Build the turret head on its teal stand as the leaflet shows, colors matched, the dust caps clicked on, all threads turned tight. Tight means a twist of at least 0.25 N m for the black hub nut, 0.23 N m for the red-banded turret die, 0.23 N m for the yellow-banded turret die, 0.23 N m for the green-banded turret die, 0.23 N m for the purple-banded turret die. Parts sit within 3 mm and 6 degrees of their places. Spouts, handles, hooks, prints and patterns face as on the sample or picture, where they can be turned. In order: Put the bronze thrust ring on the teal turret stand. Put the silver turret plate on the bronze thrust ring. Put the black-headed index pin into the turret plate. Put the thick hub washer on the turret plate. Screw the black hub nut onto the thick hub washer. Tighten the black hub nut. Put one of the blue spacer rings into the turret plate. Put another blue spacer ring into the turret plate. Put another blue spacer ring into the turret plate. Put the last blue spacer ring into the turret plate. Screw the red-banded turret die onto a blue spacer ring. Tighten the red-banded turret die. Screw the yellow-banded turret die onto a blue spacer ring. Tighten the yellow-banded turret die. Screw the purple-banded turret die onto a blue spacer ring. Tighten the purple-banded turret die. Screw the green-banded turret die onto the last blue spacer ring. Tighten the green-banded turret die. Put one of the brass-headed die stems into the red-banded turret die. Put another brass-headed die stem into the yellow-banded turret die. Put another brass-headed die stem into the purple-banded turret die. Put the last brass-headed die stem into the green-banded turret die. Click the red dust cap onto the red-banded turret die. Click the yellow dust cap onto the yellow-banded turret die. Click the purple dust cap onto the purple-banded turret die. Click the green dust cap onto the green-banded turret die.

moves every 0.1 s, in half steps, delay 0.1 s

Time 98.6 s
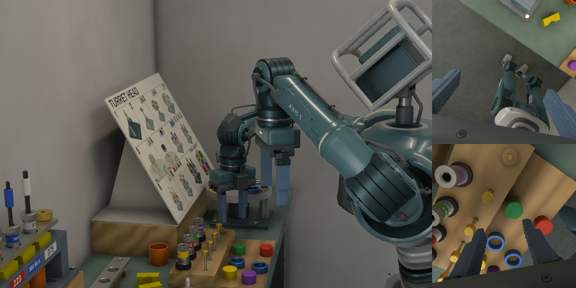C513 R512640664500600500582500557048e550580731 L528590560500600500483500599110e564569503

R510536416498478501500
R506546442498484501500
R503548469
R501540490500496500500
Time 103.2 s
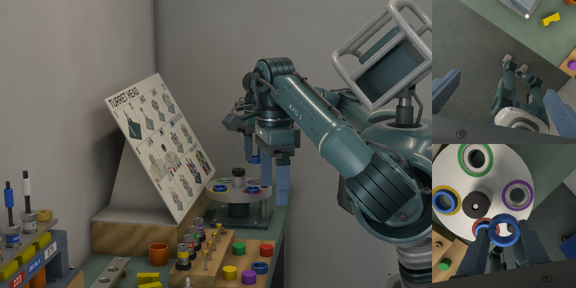C513 R530620743500600498573501569039e599587761 L528590560500600500483500599110e564569503

R503558517
R500550504
R500534500
hold
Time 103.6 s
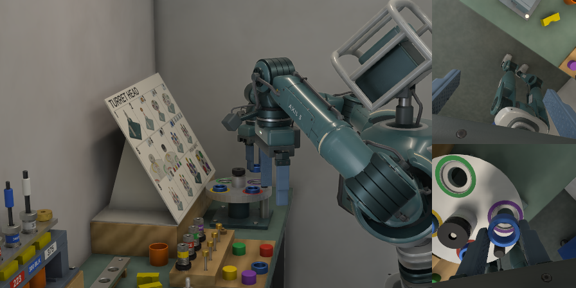C513 R531630749500600499573501569039e603589761 L528590560500600500483500599110e564570503

hold
hold
hold
R502512499
R503522501
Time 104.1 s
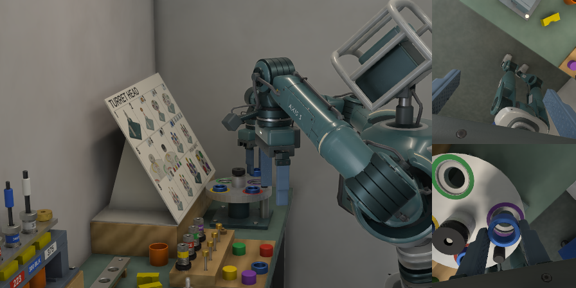C513 R531632749500600499573501569039e603590762 L528590560500600500483500599110e564570503

R503526501
R502522499
R502520499
R500516500
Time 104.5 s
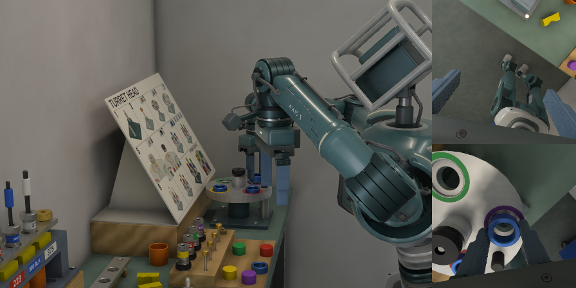C513 R531637749500600499573501569039e604591762 L528590560500600500483500599110e564570503

R500510500
hold
hold
R500500500
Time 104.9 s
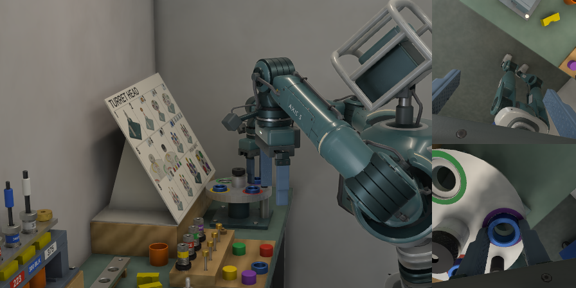C513 R531639749500600499573501569039e604591762 L528590560500600500483500599110e564570503

R500500500500500500510
R500500500500500500509
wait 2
R500498500
R500482500
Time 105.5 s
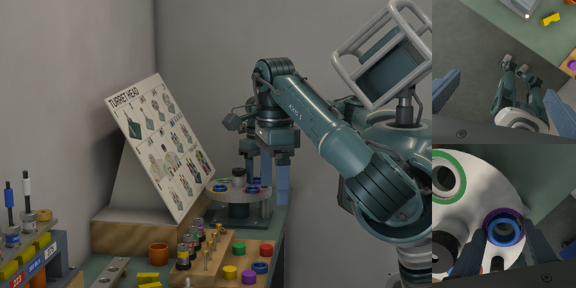C513 R531639749500600499573501569049e604591762 L528590560500600500483500599110e564570503

R500462500
R499436494
R499422482
R498440448
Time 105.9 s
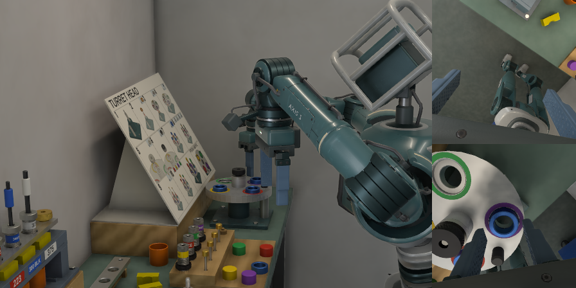C513 R531631748500600499573501569048e604590762 L528590560500600500483500599110e564570503

R496470415
R495496397
R497510392e460478490
R497520392
